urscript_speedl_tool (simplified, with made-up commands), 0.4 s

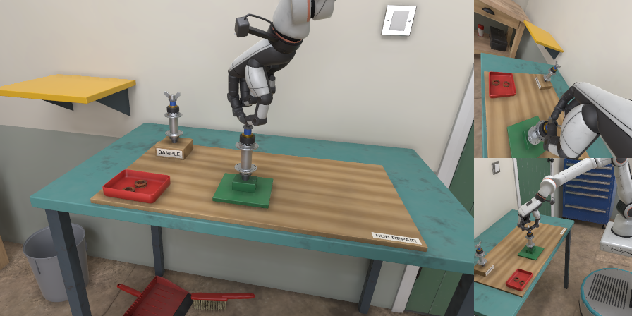R 29 213 662, 0 100 1, -49 -1 87, 2, tips 24 49 155, 26 81 157, 10 64 88, -14 61 79, -31 59 72. Base. Camera 401, 2 41 91, 100 -4 0

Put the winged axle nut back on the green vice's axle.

speedl(in_tool([-0.001, -0.001, 0.003, 0.00, 0.00, 0.25]), a=5)
rq_move(255)
set_thumb([0.002, 0.016, -0.008])
set_index([0.003, -0.016, -0.009])
set_middle([0.000, 0.000, 0.000])
set_ring([0.000, 0.000, 0.000])
set_little([0.000, 0.000, 0.000])
set_base([0.000, 0.000, 0.000])
